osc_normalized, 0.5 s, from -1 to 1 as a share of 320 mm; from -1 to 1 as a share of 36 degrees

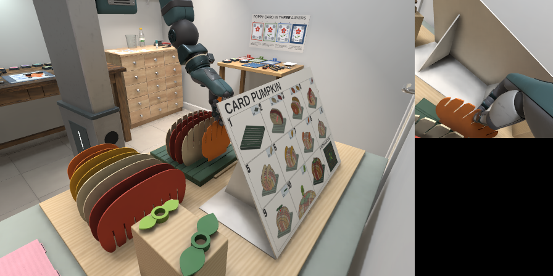R -58 -612 994, -2 -6 -100, -20 -98 6, 0, tips 15 42 124, 16 54 125, 7 44 67. Base. Camera -537 -919 1246, 71 51 -47, 59 -81 1

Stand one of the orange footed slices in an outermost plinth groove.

[-0.003, 0.012, -0.001, -0.009, -0.025, -0.045, 1.00, 0.000, 0.000, 0.000, 0.000, 0.000, 0.000, 0.000, 0.000, 0.000, 0.000, 0.000, 0.000]
